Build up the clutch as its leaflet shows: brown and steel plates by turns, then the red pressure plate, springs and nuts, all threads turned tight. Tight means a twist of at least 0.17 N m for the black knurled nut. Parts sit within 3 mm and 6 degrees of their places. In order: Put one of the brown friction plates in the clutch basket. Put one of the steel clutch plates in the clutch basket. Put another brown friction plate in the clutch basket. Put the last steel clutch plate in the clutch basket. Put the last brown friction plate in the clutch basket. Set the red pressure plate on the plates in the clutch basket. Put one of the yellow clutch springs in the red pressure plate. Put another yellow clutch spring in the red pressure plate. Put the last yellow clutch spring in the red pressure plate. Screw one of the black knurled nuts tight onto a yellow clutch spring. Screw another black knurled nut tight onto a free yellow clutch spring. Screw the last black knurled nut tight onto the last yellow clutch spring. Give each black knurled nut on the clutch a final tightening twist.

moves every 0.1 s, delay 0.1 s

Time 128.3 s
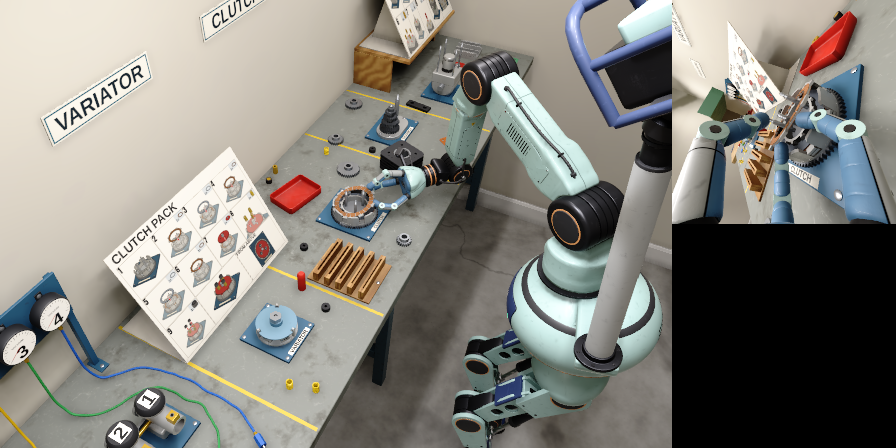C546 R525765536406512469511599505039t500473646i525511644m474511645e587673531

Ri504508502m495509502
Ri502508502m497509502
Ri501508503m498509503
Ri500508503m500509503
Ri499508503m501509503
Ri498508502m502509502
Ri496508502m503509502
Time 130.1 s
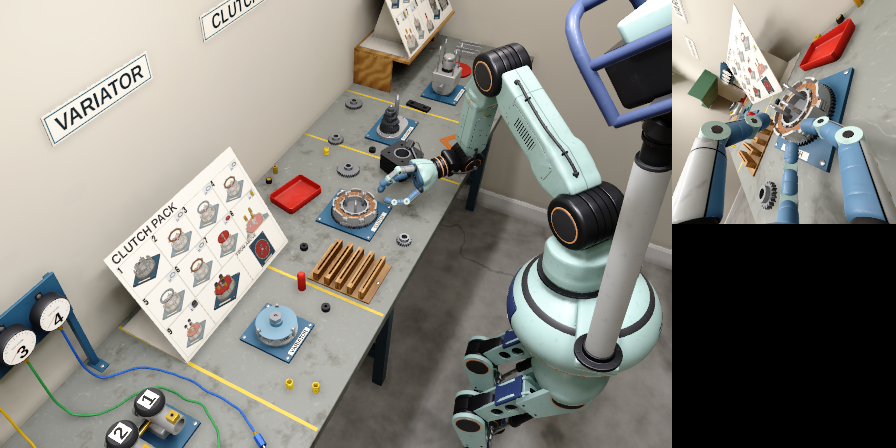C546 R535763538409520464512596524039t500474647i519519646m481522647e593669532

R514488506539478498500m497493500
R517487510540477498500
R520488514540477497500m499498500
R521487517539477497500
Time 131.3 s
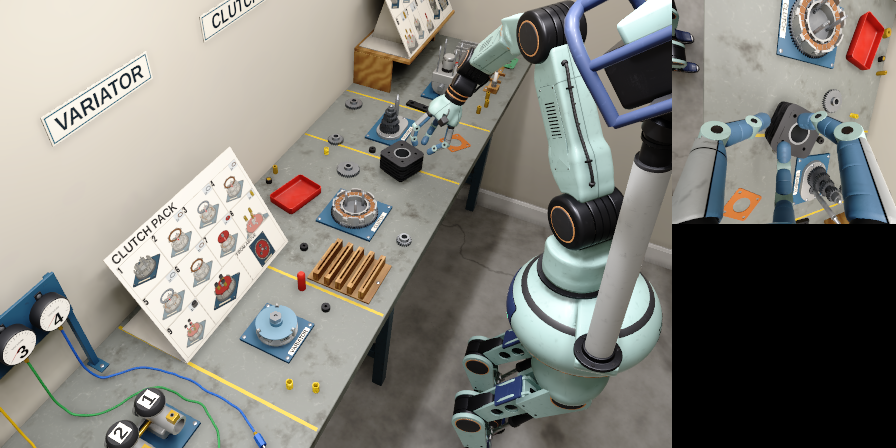C546 R563742567458591493434475571036t500474647i522513647m477513647e604633505

R522464539534474487500
R520463539532475487500
R517464537529477486500
R514466535528479486500
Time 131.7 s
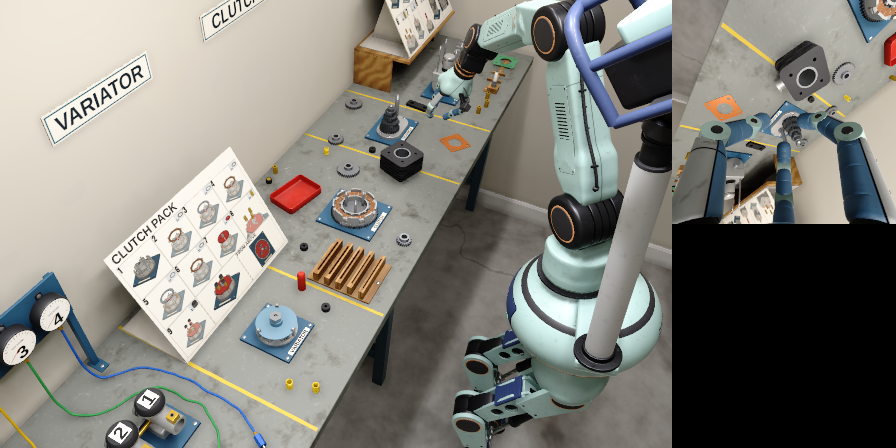C546 R573727585472593526409466524036t500474647i522513647m477513647e607626495

R510472531524483487500
R507479527520486488500
R504488520515489491500
R502494514509493494500
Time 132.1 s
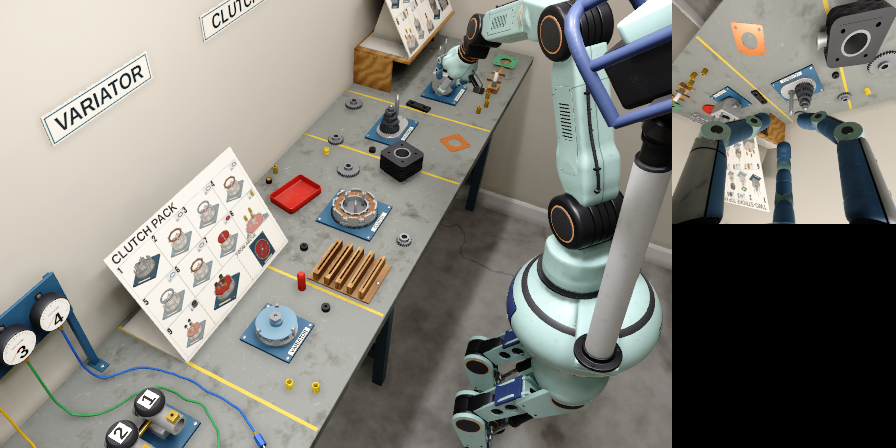C546 R577715598479584550402481491036t500474647i522513647m477513647e608624491

R501498507505497497500
hold
R500501500
hold
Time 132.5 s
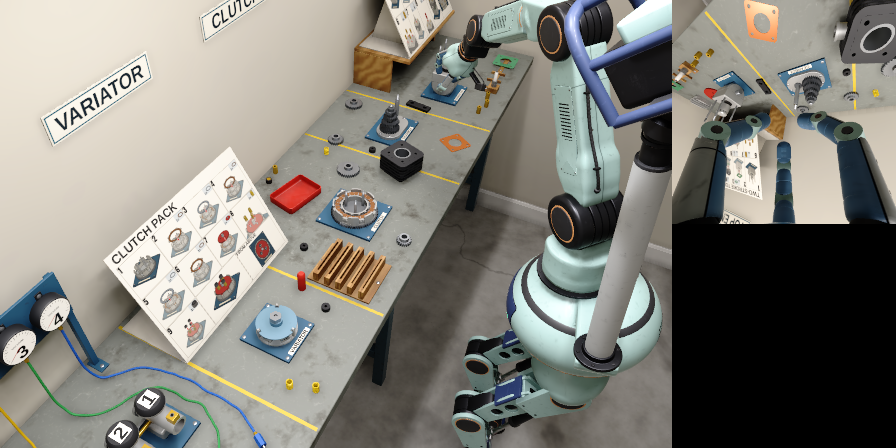C546 R577714601480582554402486486036t500474647i522513647m477513647e608624491

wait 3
B501498500
B502495499
B502491498
B503488497
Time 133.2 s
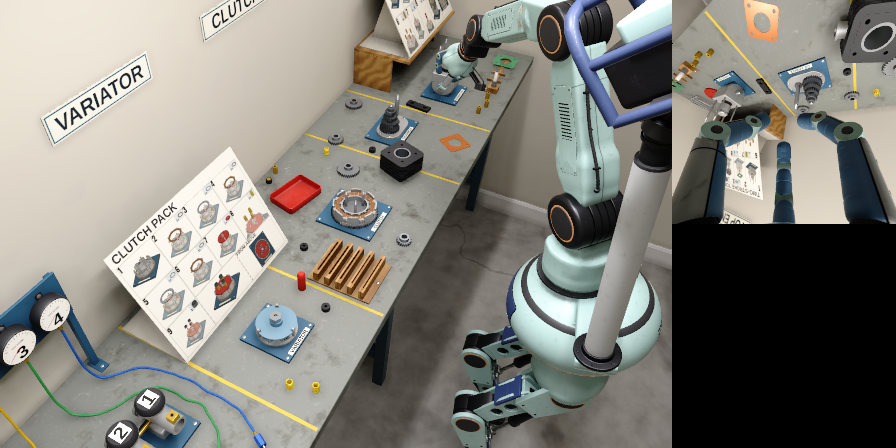C546 R577714601480582554402486486036t500474647i522513647m477513647e608624492

B504485497
B505483497
B506480496
B507478496
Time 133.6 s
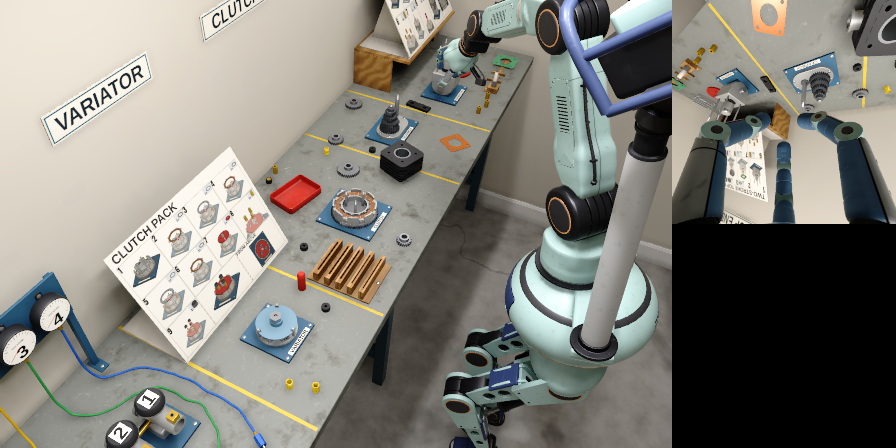C546 R579714609481582554402486487036t500474647i522513647m477513647e609624498

B507475495
B507472495
B508470494
B509469494
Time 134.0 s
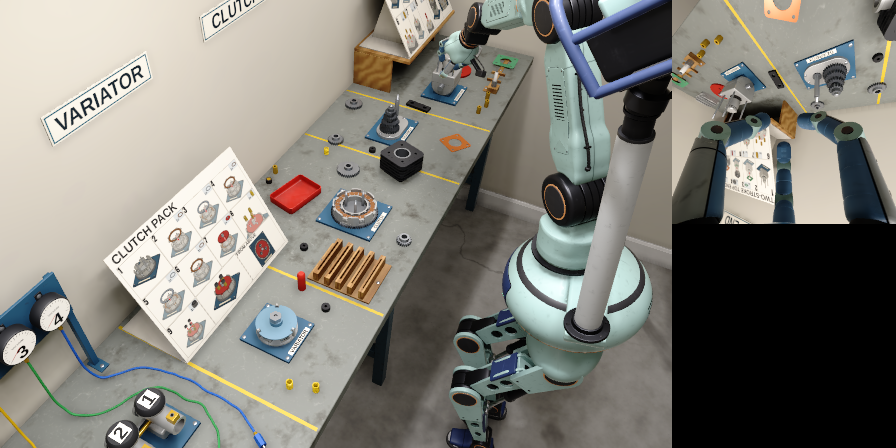C546 R582714620482582555402486488036t500474647i522513647m477513647e610624510

B510467493
B510465493
B510463492
B510462492
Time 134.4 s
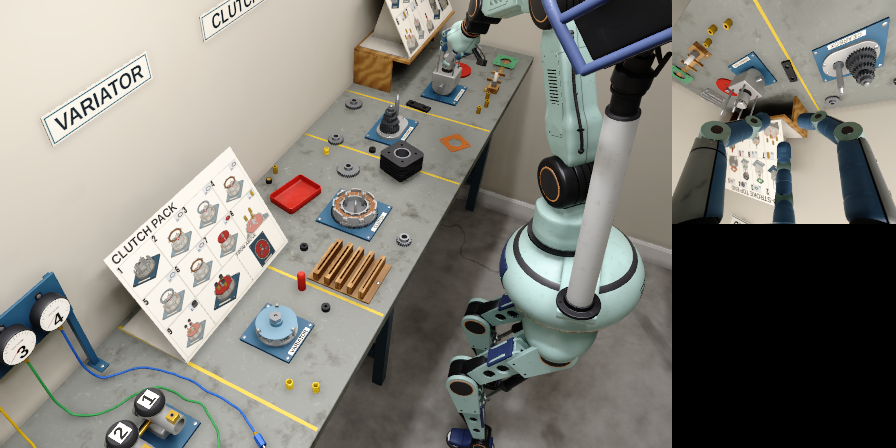C546 R585714634483582555402486490036t500474647i522513647m477513647e612624525

B511461493
B511461493
B511461492
B511460492
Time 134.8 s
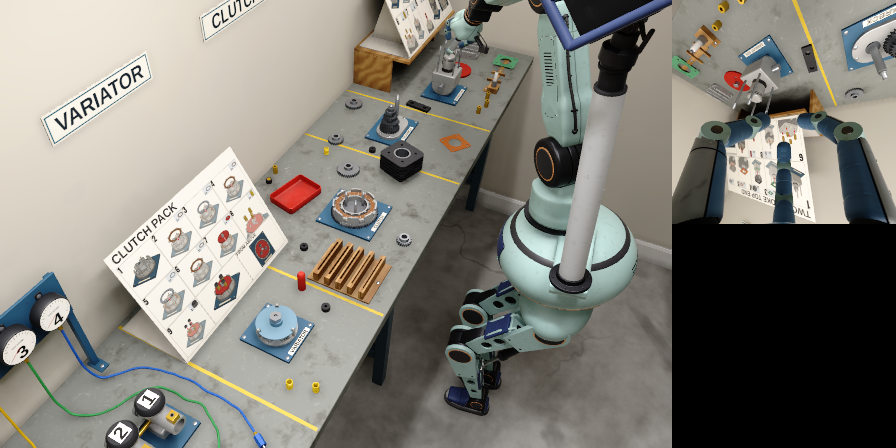C546 R591714654484582555401486492036t500474647i522513647m477513647e615624542

B512460492
B512460492
B511461492
B511462492
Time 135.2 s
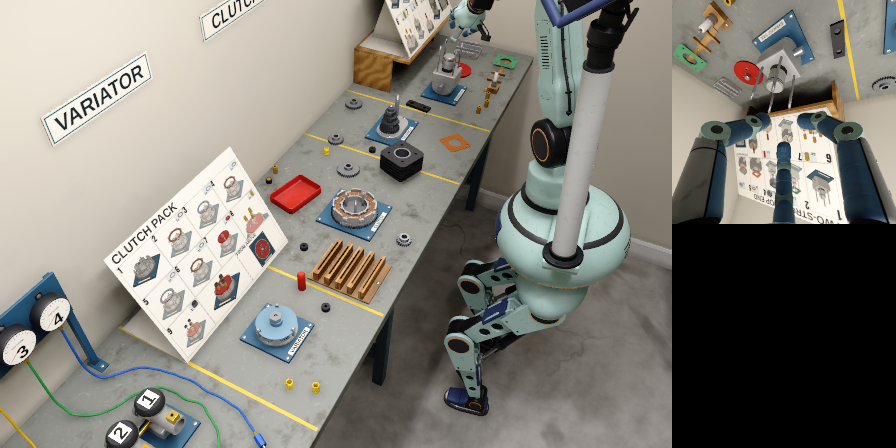C546 R596714670485582556401486494036t500474647i522513647m477513647e618624560

B510462493
B510463493
B510465493
B510467493
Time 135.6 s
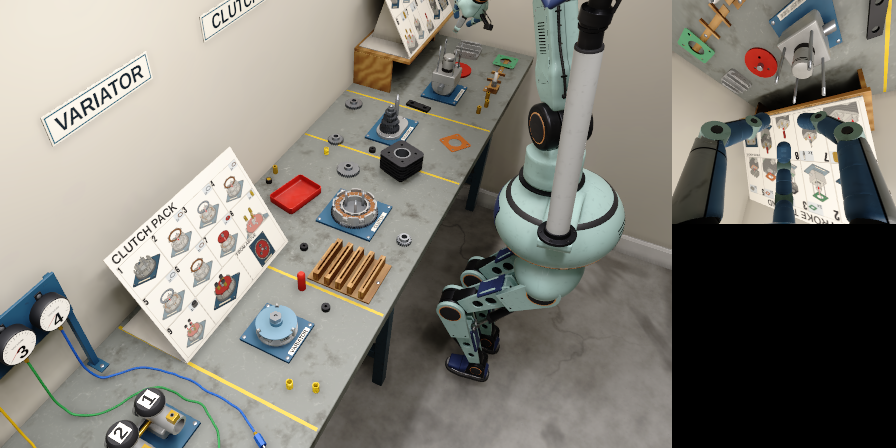C546 R603714690487582556401486497036t500474647i522513647m477513647e621624577

B509469494
B508471494
B507473495
B507475495
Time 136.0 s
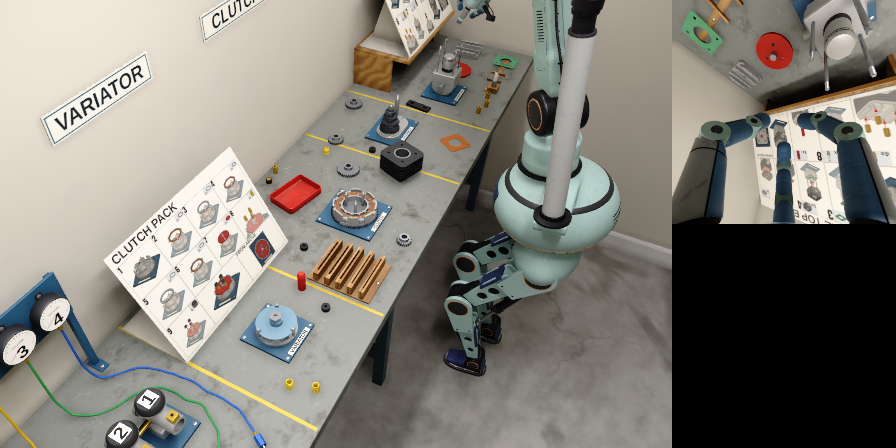C546 R608714705488582556401486499036t500474647i522513647m477513647e624624592

B506478496
B506481496
B505484497
B504487497
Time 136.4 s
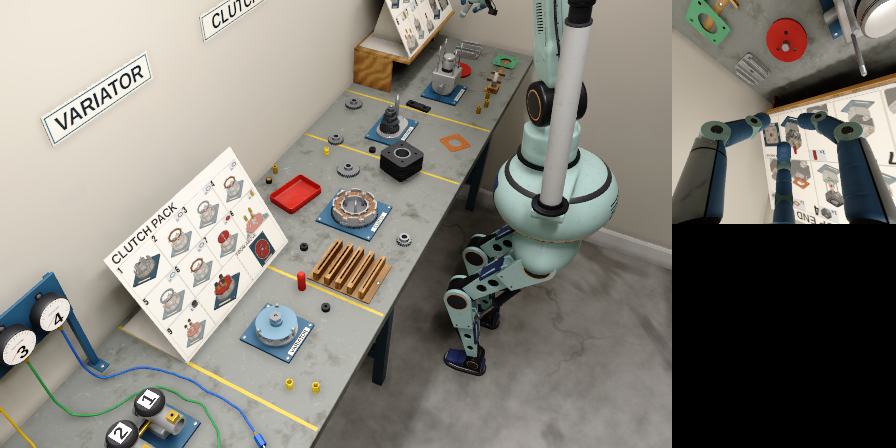C546 R612714715488582556401486500036t500474647i522513647m477513647e627624602

B503489498
B502492498
B501495499
hold
